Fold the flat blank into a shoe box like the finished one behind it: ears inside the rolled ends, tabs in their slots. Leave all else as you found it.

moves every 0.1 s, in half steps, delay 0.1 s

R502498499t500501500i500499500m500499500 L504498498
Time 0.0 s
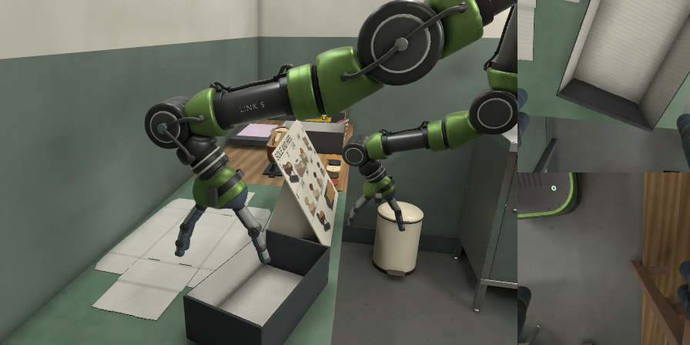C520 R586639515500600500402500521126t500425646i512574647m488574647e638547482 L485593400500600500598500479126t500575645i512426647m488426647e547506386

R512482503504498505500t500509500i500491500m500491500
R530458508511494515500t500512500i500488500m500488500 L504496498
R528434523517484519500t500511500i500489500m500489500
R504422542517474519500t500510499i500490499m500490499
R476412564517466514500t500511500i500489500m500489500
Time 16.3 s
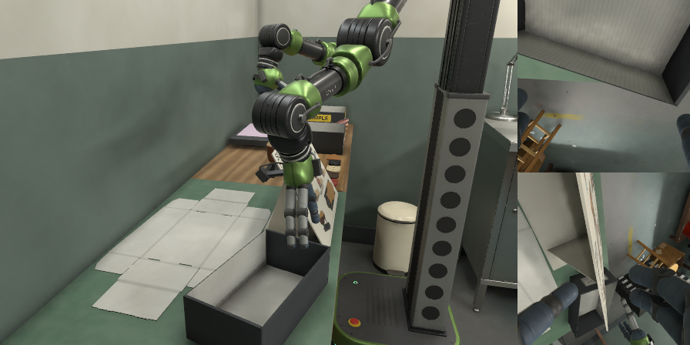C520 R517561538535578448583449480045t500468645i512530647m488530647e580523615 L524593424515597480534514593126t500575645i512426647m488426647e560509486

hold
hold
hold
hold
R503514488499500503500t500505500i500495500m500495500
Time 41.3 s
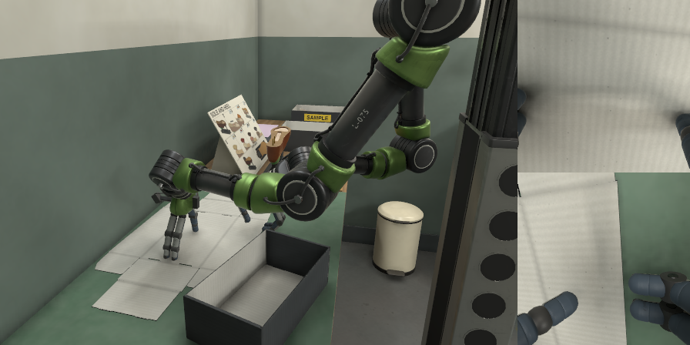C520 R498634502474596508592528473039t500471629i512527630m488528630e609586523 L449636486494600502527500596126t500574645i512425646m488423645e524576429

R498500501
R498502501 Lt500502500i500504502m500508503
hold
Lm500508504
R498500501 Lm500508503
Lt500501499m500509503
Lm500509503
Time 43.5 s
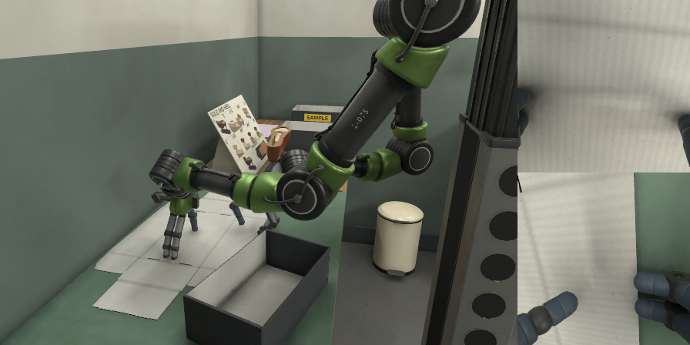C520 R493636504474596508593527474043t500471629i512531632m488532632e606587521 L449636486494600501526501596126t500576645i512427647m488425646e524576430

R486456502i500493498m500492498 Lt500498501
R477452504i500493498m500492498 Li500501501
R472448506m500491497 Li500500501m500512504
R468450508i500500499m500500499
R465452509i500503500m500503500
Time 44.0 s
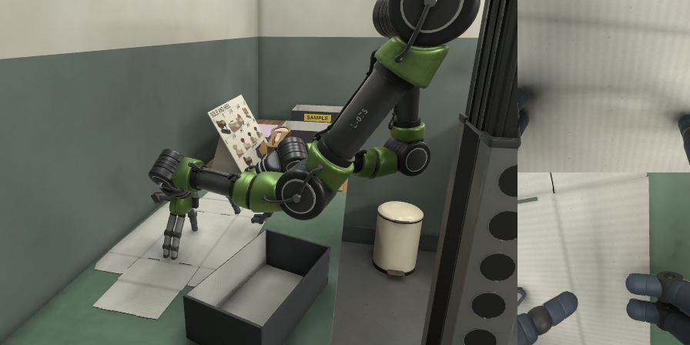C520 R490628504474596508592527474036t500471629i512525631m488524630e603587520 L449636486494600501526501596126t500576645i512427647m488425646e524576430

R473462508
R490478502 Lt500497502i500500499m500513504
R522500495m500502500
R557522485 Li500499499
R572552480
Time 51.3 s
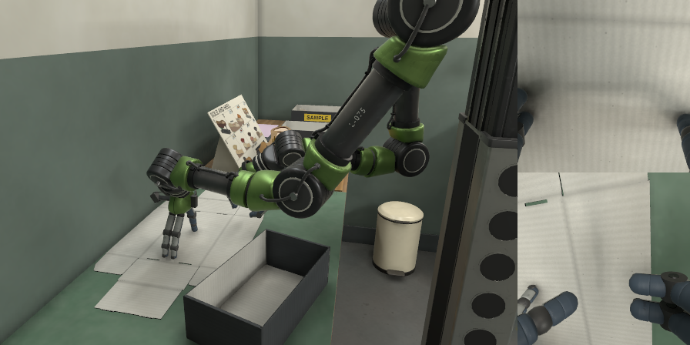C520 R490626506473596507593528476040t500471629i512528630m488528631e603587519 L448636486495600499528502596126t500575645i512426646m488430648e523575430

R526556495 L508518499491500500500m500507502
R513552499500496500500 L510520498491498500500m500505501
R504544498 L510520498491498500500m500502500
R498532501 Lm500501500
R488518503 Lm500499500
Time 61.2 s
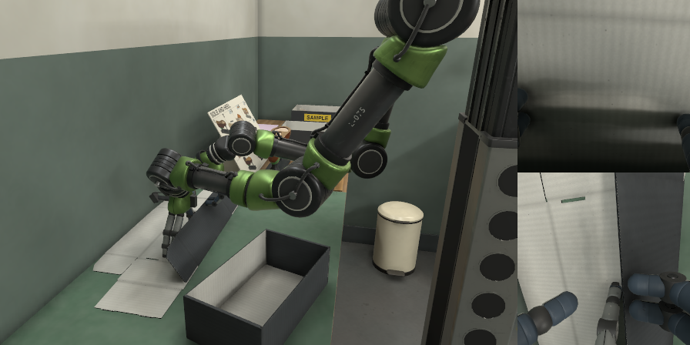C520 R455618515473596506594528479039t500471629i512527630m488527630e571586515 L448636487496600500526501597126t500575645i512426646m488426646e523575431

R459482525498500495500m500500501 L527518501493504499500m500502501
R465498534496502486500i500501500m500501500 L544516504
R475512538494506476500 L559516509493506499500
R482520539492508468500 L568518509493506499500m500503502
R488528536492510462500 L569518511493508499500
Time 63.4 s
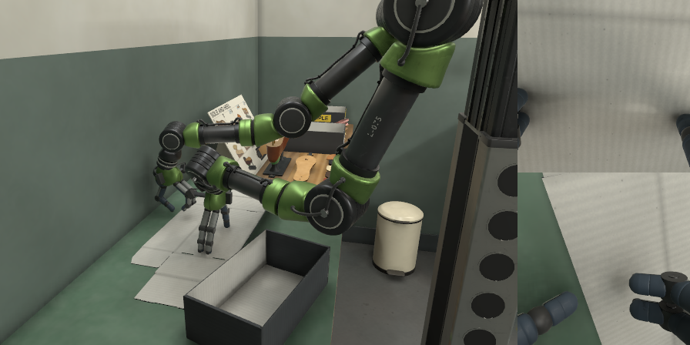C520 R439635529528595487586469460039t500471629i512528630m488527630e523560522 L471636493496600500531501595126t500575646i512426646m488426646e539582427

hold
hold
R503510501500498500500 L507518497m500504502
R503520503500496500500 L505518498
R506522504 L504520498t500498500
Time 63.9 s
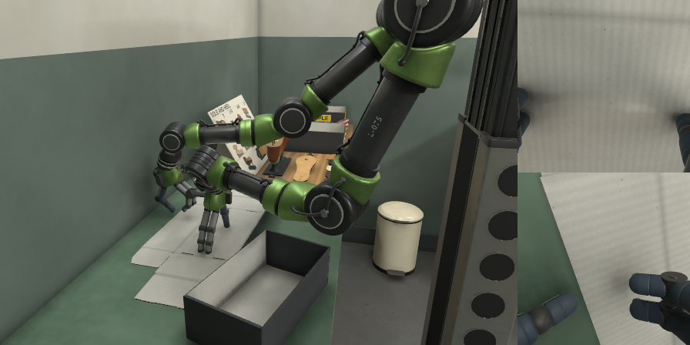C520 R439636529528595487587469461039t500471629i512528630m488527630e523560522 L471636493496600501531501595126t500575646i512427647m488426647e539582427

R508516503 L502520499i500501500
R514508498500502500500 L500518500i500500499
R523506496500504500500 L498518501i500499500
R526506495499506498500 L497518499i500500501
R524504496t500499501 L497518499i500500501
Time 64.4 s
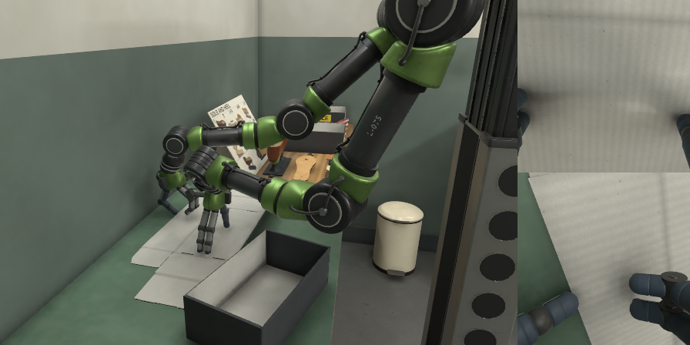C520 R441638529527595488587470460039t500471629i512528630m488527630e525562522 L470636493497600500532501595126t500575645i512426646m488426647e538582428

R520506495 L497518499i500501500
Rt500503501 Lm500504501
R513508499t500505500
R513504499t500506500
R511502500t500508499
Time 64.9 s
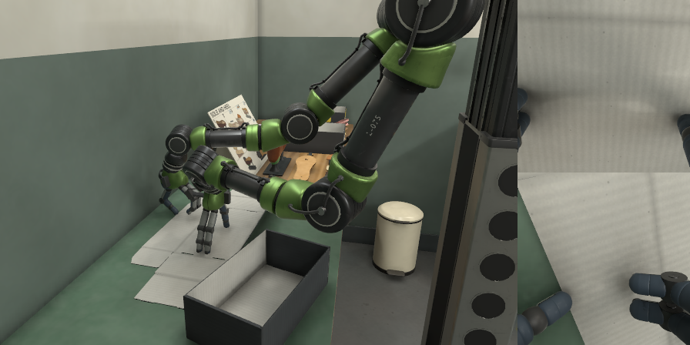C520 R443637528527596487587471460045t500466630i512528630m488527630e528564521 L470636493497600500532501595126t500575645i512426646m488426647e537582428

R511496500t500509499
R511490500t500510498
R513484499t500511497
R514478498t500513497
R518472496t500514496
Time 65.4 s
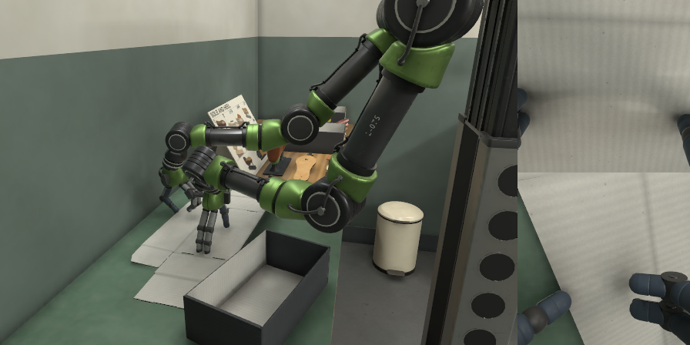C520 R443635528527595487586470460045t500465631i512528630m488527630e529565521 L470636493497600500533501594126t500576645i512426646m488426646e537582428

R522466495t500515496 Lt500497502
R525462493t500515495 Lm500503502
R533462490t500516495
R539462489t500516494
R544466487t500515495 Lt500496501m500503501
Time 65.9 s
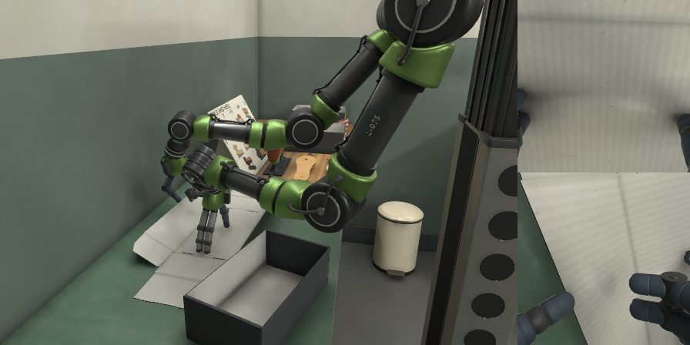C520 R446624528526596488587471459040t500470629i512528630m488527630e533569521 L470636493497600500533501594126t500575646i512426646m488426647e537582428

R544474487
R526490490 L499518498
R501508497t500506500 L502518499i500501501
R463530506t500501502 L504518498m500503501
R438550513t500498503 L505518498
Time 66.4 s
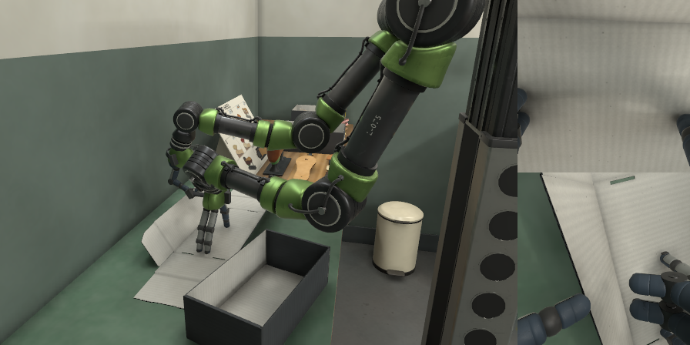C520 R448621527527595487586470459029t500481625i512528630m488527630e534569521 L470636493497600500533501594126t500575645i512425647m488426647e537582428

R439574515t500496504 L505518496
R455586512t500494503
R487576506t500493502 Lt500497502
R514552498t500494501 Li500502500
R542522490t500496500
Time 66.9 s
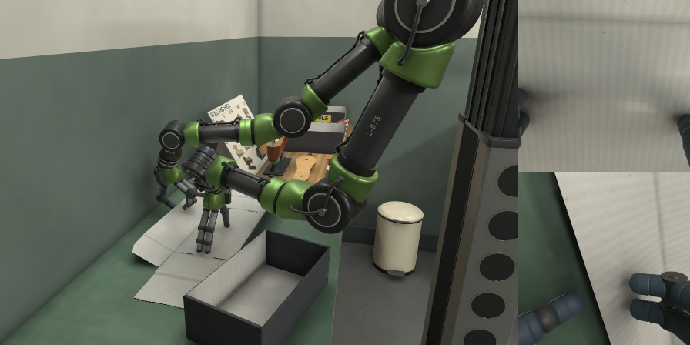C520 R440636529529595487586468459037t500473629i512528630m488527630e524561522 L470636493496600500533501594126t500575645i512426647m488426647e538582428

R557500485
R557472485501496502500
R550448489500492500500
R550434489500488500500
R558434487499488498500
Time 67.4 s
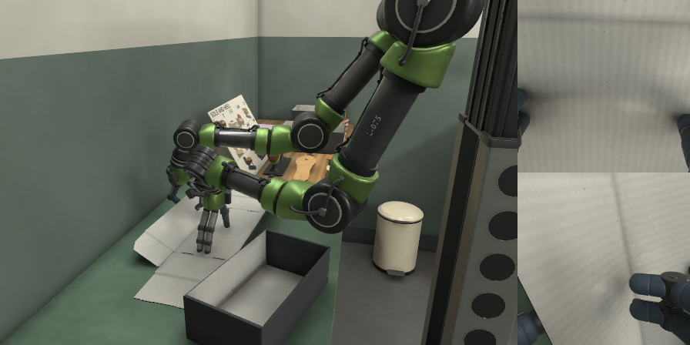C520 R450632526528595488587470461039t500471629i512528630m488527630e535570520 L470636493496600500533501594126t500575646i512426646m488426647e538582428

R573444482499486498500 Li500501501
R583456480499486498500
R589472479500486500500 Li500501501
R588486480500488500500t500503499 Lt500496501
R574498484499490498500
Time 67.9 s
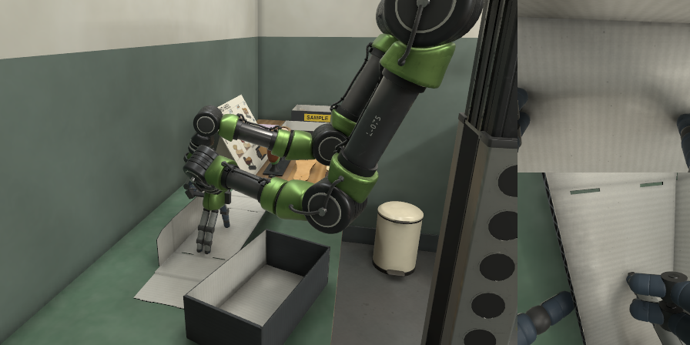C520 R468621522528595491591470471041t500469630i512528630m488527630e553580518 L470636493496600500533501594126t500575646i512426647m488426647e538582428

R555506486499492498500t500504499
R532506492 Li500501500
hold
hold
Lt500496502
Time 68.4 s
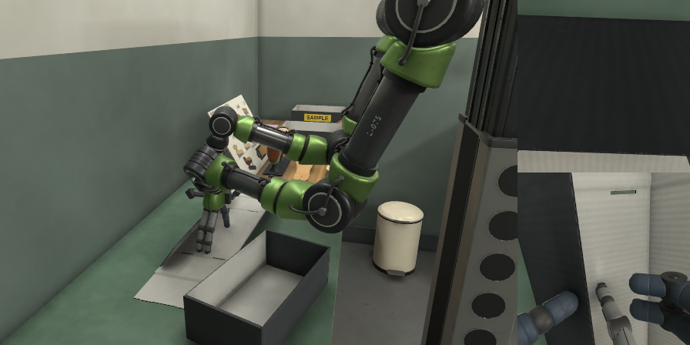C520 R475622521529595492592470475039t500471630i512528630m488527630e559583517 L470636493496600500533501594126t500575645i512426647m488426647e538582428

Rt500502499
R498502501 L501518497
R486502504 L487518501
R470500507 L471518504
R458500510 L456518509
R453502512 L449518510m500502501
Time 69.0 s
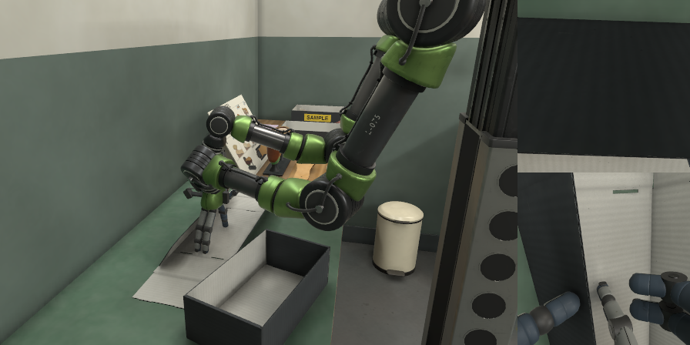C520 R472622521530595492592469475038t500473629i512528630m488527630e555581518 L467636494497600500533501594126t500576645i512426647m488426647e534580430

R453502512500502500500t500500501 L448518510
R457502511t500499501 L450518507
R470500507 L464518503t500495503
Lt500494503
Rt500499500 Li500499500
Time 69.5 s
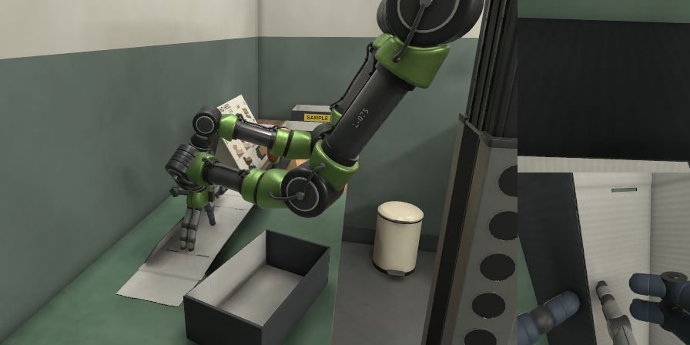C520 R464622523530595491591469474038t500472629i512528630m488527630e548578519 L459636496497600500534501594126t500577645i512427647m488427647e527576433

L498518496i500499500
R500502500 Lt500493503m500501500
Rt500499501i500500501m500501501
Rt500490506i500510506m500510506 Lt500493503
Rt500466512i500534512m500534512 Lt500492503
Rt500443505i500559505m500559505
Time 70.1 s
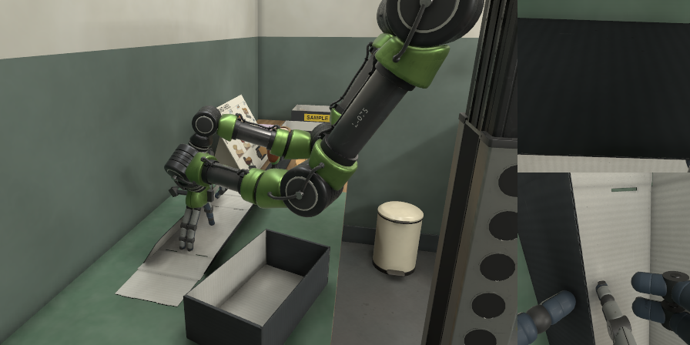C520 R464622523529595491592469474063t500459636i512539638m488539638e548578519 L459636496497600500534501594126t500576645i512426647m488427647e527576433

Rt500439491i500561492m500561492 Lm500501501
Ri500539487m500540487
Rt500480489i500520489m500520489 Lm500501501
Rt500490493 Lt500492502
Rt500493494
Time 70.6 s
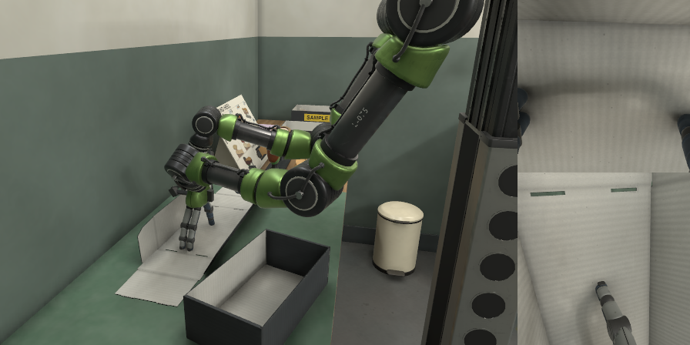C520 R464622524529595491592469474126t500399628i512601630m488601630e548578519 L459636496497600500534501594126t500576645i512426647m488426647e527576433

R505498498t500496496m500501499
R542490490502500505500 Lt500492503m500501500
R580482483504500514500 L498518495495500502500
R593482482507500521500
R578490489508500527500 L499516494495502502500t500491504
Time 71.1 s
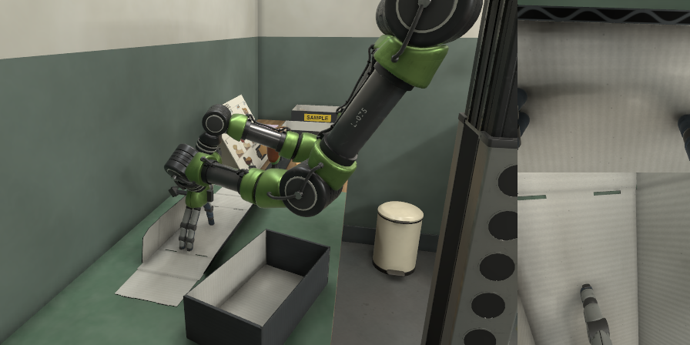C520 R474620522523597493593476473126t500397626i512603629m488602628e561583517 L458636496497600500534502594126t500576644i512426647m488426646e527576434

R546508499511500534500t500497498
R523524507510500537500 L499518494494502501500i500501499
R504526509508500532500 L499518494494502501500t500491504
R489520509505500522500t500501501 L500518496494504501500
R468504512t500503502 Lt500490504
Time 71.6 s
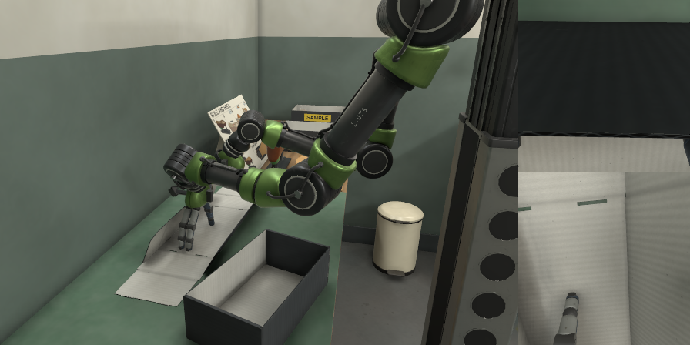C520 R479623522501600500596499472126t500393623i512603629m488603628e578587516 L458636496497600500535501593126t500576645i512426646m488426646e526576434

R450492516500500500500t500503503 L502518495495504502500i500500501
R446482516t500503503 L502518495495504502500t500490504m500501501
R454484514t500502502 L501514493
R471488509i500498501 L502500490
R486494504t500502501m500499501 L502484484t500490504m500502501
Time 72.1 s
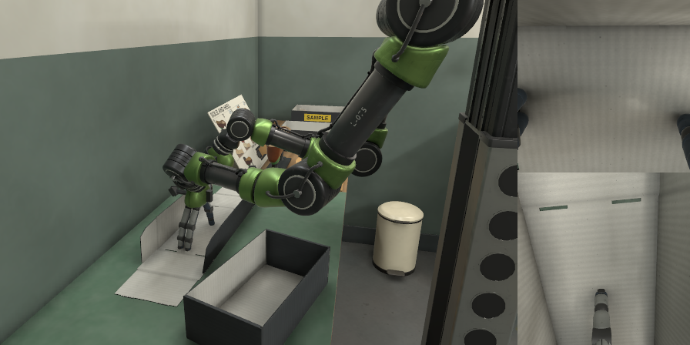C520 R469621526500600500596500472126t500397627i512603628m488603628e570586517 L458636496497600500537501593126t500575645i512426646m488426647e526576434

R496498500 L499476470495498502500
R502502499t500501500i500499500 L497474451498494501500
R504502498 L497478425502486499500t500501500m500500499
Ri500501499 L494484408506482499500t500507497
Rt500497497 L497492427504484500500t500508497
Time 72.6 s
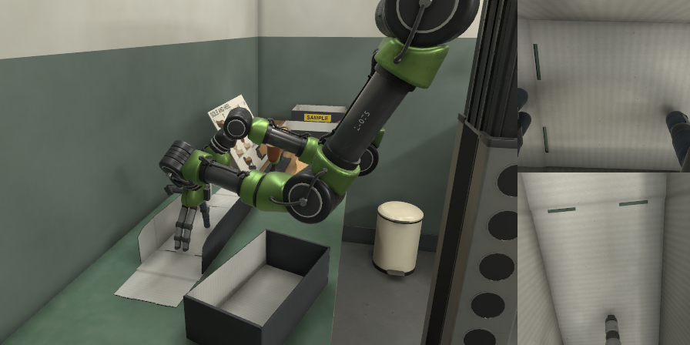C520 R468620526499600500596501472126t500401629i512599630m488602629e569586517 L457632485496600500531501595125t500569648i512426647m488427647e530579428

Rt500496497i500503498 L499498459t500506497m500499500
Rt500495496i500503498
Rt500495496i500502498
hold
Ri500499500
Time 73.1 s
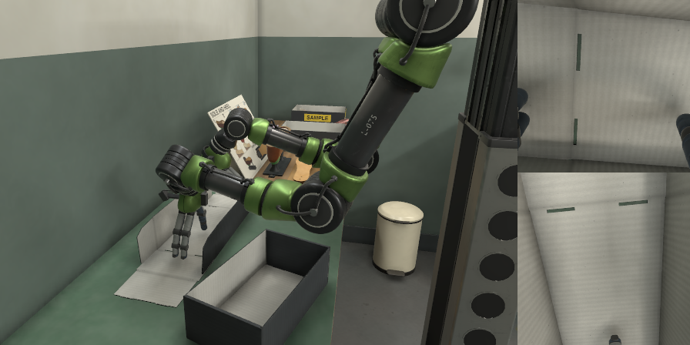C520 R468621526500600500596500472126t500395625i512602629m488603628e569586517 L456631480496600501528500596126t500575645i512426647m488426647e532580425

Ri500501499 L502498499
Rt500501501 L499498498
Rt500502501i500503498
hold
Rt500501501
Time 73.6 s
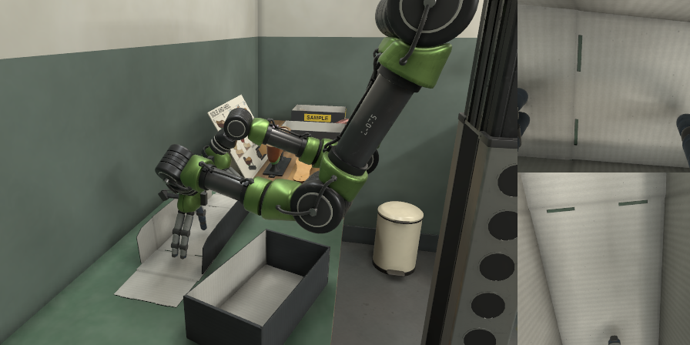C520 R468621526499600500596501472126t500398628i512603628m488602629e569586517 L456631480496600501528500596126t500575645i512426647m488426647e531580425

hold
Rt500498498i500499501
hold
hold
hold
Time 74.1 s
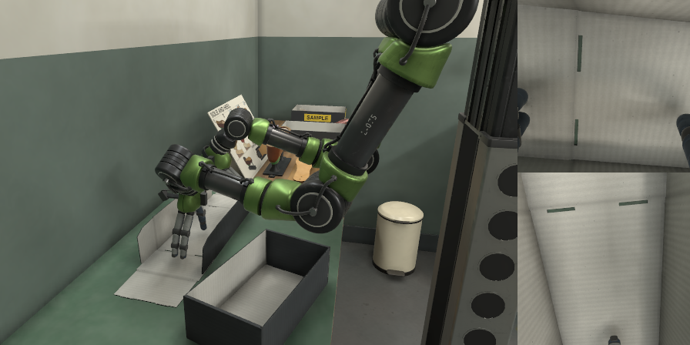C520 R468621526499600500596501472126t500398627i512603628m488602629e569586517 L456631480496600501528500596126t500575645i512426647m488426647e531580425

hold
Rt500498498 L490500454t500491500i500508500m500508500
L477502410t500488500i500512500m500512500
Rt500497497m500500499 L469504373t500488500i500511500m500511500
L469504365t500489500i500511500m500511500
L473502363t500489500i500511500m500511500
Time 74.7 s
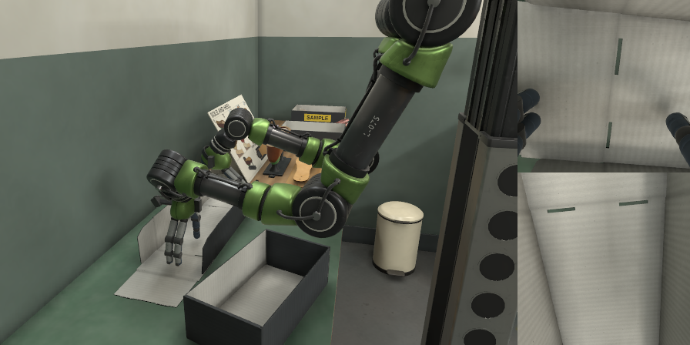C520 R468621526499600500596501472126t500398628i512603628m488601629e570586517 L452632465496600501528500596107t500562646i512438647m488438647e531581419

Rm500502498 L477502368t500489500i500511500m500511500
Rt500496497 L486502377t500489500i500511500m500511500
Rt500496496m500504497 L495502388t500489496i500511497m500511497
L514500404t500489492i500511493m500511493
R502500499m500504497 L534500419t500487486i500512487m500512487
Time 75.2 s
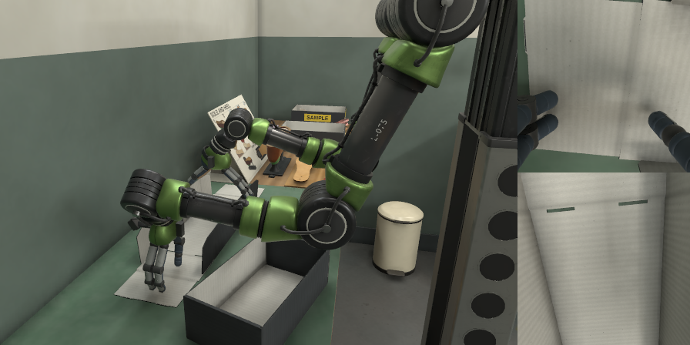C520 R468621526499600500596500472126t500394625i512603629m488601630e569586517 L448633440496600502528500596076t500547645i512454646m488454646e532582412

R502502499t500499499m500501499 L569500434t500488487i500512486m500512486
L597500452t500491493i500508493m500508493
R503504501m500499501 L603498495i500503499m500503499
R503504501 L585498536t500499498i500501498m500501498
Ri500499500 L528498562t500498499i500502498m500502498
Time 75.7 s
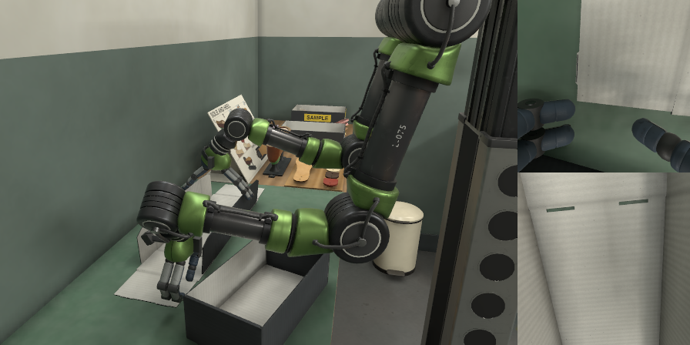C520 R468621526499600500596501472126t500396626i512603628m488603628e570586517 L462633427496600501528500596044t500531631i512469633m488469633e546586409

R500504500 L471500566
R500504500m500499501 L429500567i500502499m500502499
R500504500 L420500571
Rt500500499 L438498585i500501500m500501500
R504504500t500501500 L468498598
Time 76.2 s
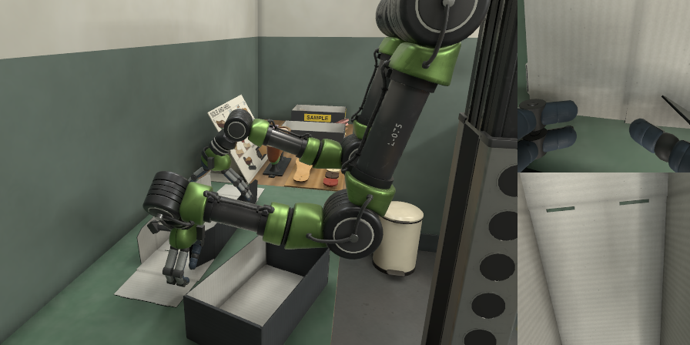C520 R468622526499600500596501472126t500396626i512600630m488603629e570586517 L456633443497600501528500596040t500529630i512472630m488472630e537584413

R504504500 L505498603
L537498597t500500499
R504506500500500496500t500496497 L567498575
Rt500495496i500503498 L578498550
L549500522t500501500
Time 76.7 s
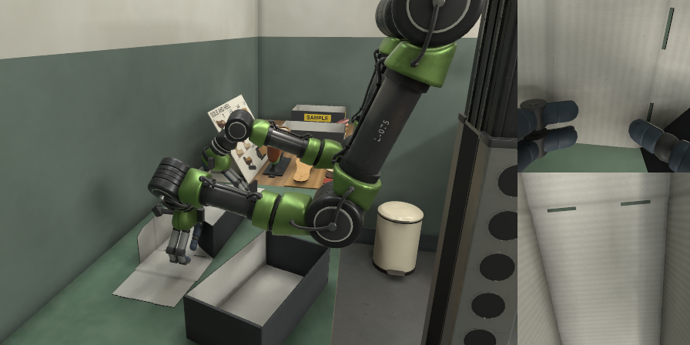C520 R468622526498600500596502472126t500399628i512600630m488602629e570586517 L459633461496600500528501596039t500528629i512472631m488472631e538583417

Rt500499499i500503498 L500498500501500502500
L454498470
R500504500t500501500i500499500 L426500443501500502500
Rt500501501i500499501 L420500415502500504500
Rt500501500i500499501 L423502399
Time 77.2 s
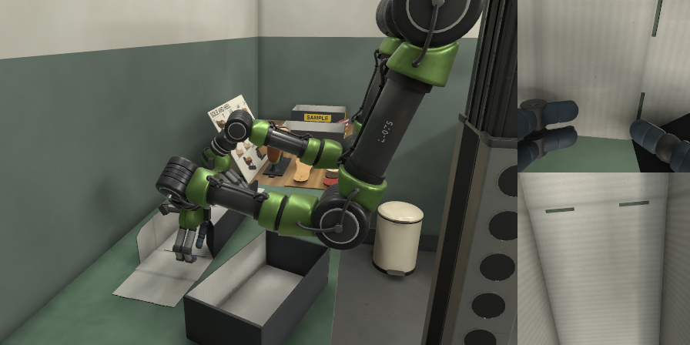C520 R468622526499600501596501472126t500397626i512602628m488603628e570586517 L457633458495600501528500596040t500529629i512472631m488472631e536583416

Rm500499500 L419504398501500508500
L406506409503500512500
Rt500498498 L392506430505500515500
L381504451503500516500
Rt500496496m500502498 L375502480504500518500
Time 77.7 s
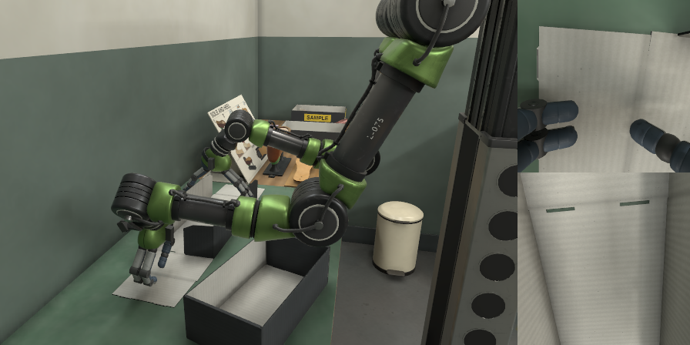C520 R468622525499600501596501472126t500399628i512603628m488600630e570586517 L436634439489599504528499596040t500529629i512472631m488472631e522577412

Rm500503498 L377498505504500518500
Rt500496496 L403496542503500516500
R503502501m500503498 L437494570503500512500
Rt500494495i500499501m500500499 L499496571499500503500
Rt500494495m500499501 L554498550497500493500
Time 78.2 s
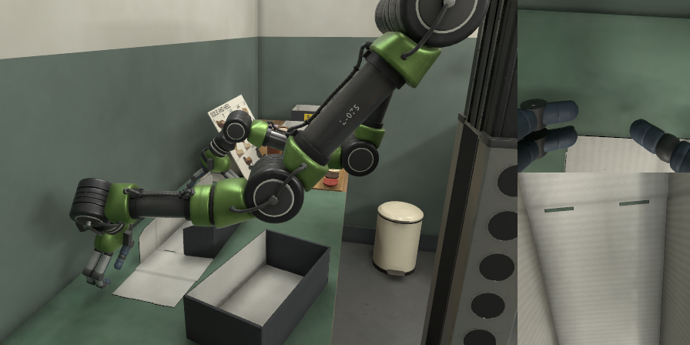C520 R468622526500600500596500472126t500399628i512603628m488604627e570586517 L414634445479597506528500596040t500529629i512472631m488472631e507567416

Rt500495495i500498501 L596500523495500485500
Rt500498498 L609500508496500482500
Rt500499499 L608500519496500482500
Rt500499500 L598500546494500483500
R500502500t500502501m500499501 L576500575495500485500t500500501
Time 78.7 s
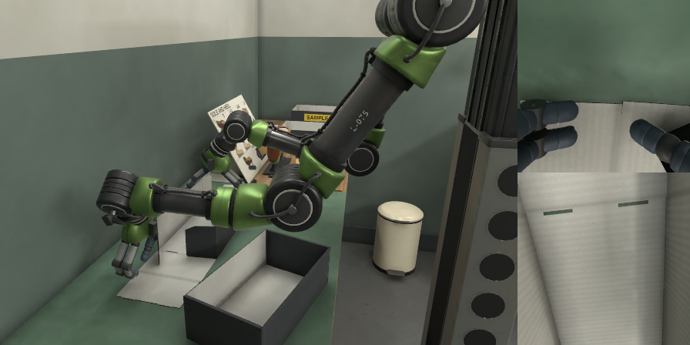C520 R468623526501600500596500473126t500394624i512600630m488603628e569586517 L434634451489599503528500596040t500529629i512472631m488472631e521577417

Ri500502499 L547500595495500485500
Rt500503502i500502498 L505500603496500486500
R502502499m500498501 L472498598498500490500
Rt500498498 L465498568
R502502499t500497498i500502498 L484496527
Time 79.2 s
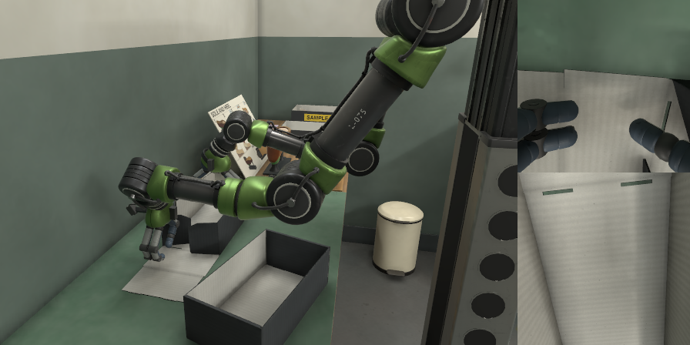C520 R468623526500600500596500472126t500399628i512601630m488602629e569586517 L438635470499600500528500596039t500529630i512472631m488472631e515571426

L515498471502500505500
Rt500498498i500503497 L536496424502500510500
Rm500501499 L529498388503498507500t500500499
Ri500504497 L508498371506496504500
Rm500502498 L491498364516490497500
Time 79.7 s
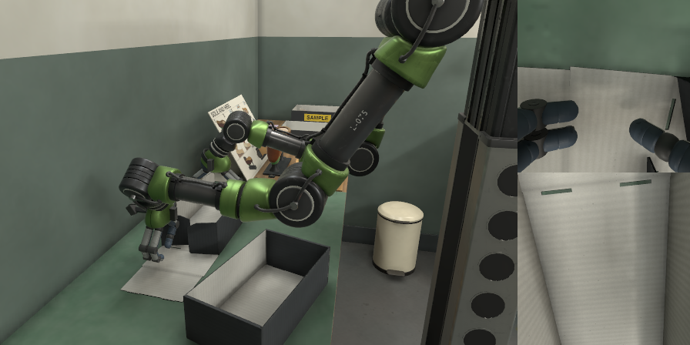C520 R468623526500600500596500472126t500397626i512600630m488601630e569586517 L441634462495600501527500596040t500529630i512472631m488472631e522576421

R500504500t500499499i500504496 L489500360525484493500
R502506499i500500499m500503498 L493498367532478492500
R503508501i500499501 L497496383532478494500
R503512501i500501499m500502498 L499496419525484497500
R503516501i500502499 L500498456514490498500
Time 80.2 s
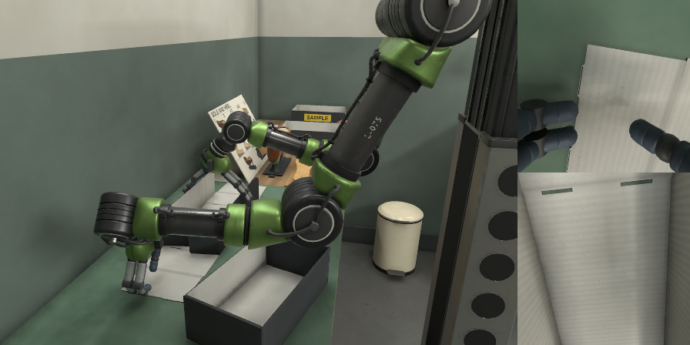C520 R468623526500600500596500472126t500397627i512602629m488604627e569586517 L439634432497598521514479597039t500529629i512472631m488472631e524578406

Rt500499499
hold
Ri500498502
Ri500497502
Ri500496503m500500499
